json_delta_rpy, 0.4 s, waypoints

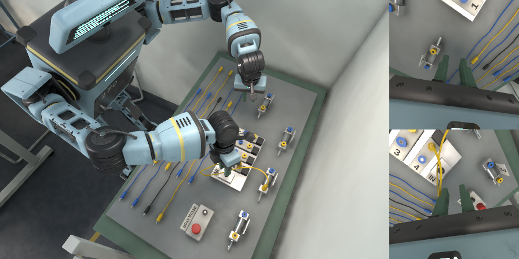R 643 -110 155, 19 -13 -97, 83 -51 23, 23. L 595 214 150, 9 12 -99, -96 -27 -12, 23. Base. Camera 719 -430 939, -26 44 -86, 87 49 -1

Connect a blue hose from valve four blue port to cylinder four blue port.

{"right": {"position": {"x": -38.4, "y": -11.6, "z": -6.3}, "rotation": {"roll": -17.7, "pitch": 12.4, "yaw": 8.5}}, "left": {"position": {"x": -19.9, "y": 72.3, "z": -4.7}, "rotation": {"roll": 20.0, "pitch": 7.2, "yaw": -5.1}}, "base": {"forward": 0.1, "left": 0.0, "turn_left": 0.0}}
